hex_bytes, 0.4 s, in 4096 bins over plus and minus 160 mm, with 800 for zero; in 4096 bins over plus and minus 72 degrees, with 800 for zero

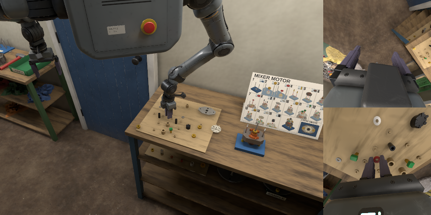R 29 943 1015, 0 100 0, 44 0 -90, 18. L -565 610 971, 0 100 0, 98 0 22, 94. Base. Camera 995, -1 66 76, 100 1 0

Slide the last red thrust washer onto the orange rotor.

A59ADC4028078027F2DBD800800800800800800000800800800
